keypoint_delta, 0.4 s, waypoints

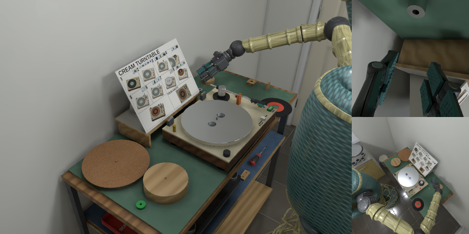R 136 904 1578, -79 57 -20, 25 0 -97, 45. Base. Camera 1042, -1 60 80, 100 1 0

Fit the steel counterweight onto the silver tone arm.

R489554529507510476523510481 B500500500
